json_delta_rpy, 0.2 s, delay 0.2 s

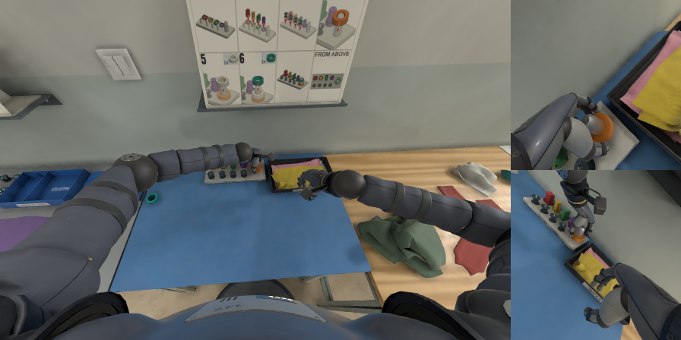R 453 -189 108, 0 0 -100, 96 28 0, 39, tips 15 20 125, 24 74 126, 6 74 126, -10 40 66, -21 39 59. L 633 -4 36, -2 -7 -100, -98 21 0, 51, tips 15 -13 125, 24 -78 125, 6 -78 125, -10 -43 56, -22 -42 50. Base. Head 0 52. Camera 125 0 658, 62 0 -79, 0 -100 0

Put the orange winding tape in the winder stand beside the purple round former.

{"left": {"position": {"x": -0.3, "y": -0.2, "z": -1.1}, "grip": 0.54, "thumb": {"thumb_x": -0.6, "thumb_y": 16.9, "thumb_z": 1.4}, "index": {"index_x": 1.5, "index_y": -8.9, "index_z": 1.2}, "middle": {"middle_x": 0.2, "middle_y": -8.6, "middle_z": 2.2}}}
